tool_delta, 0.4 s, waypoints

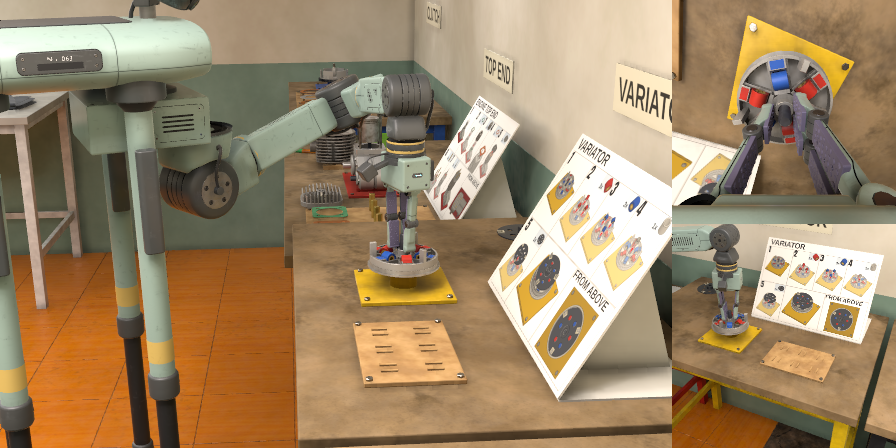R 111 464 1410, 0 100 0, -40 0 92, 22. Base. Camera 555, 0 30 96, 100 1 0

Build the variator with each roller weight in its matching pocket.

R500500496500500500512 B500500500
